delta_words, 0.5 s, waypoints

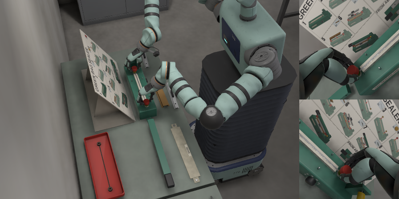R -105 1150 1174, 0 100 0, -96 0 -27, 23, tips 13 21 104, 18 56 105, 3 57 105. L -45 1151 962, 1 100 0, 96 0 27, 23, tips 12 -21 104, 18 -56 106, 3 -56 105. Base. Camera 1245, -2 76 64, 100 3 0

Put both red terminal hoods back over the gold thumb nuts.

R down 4 close 15t501507499i500495499m500499499 L down 4 close 15t501492498i500507498m500501500 B500500500
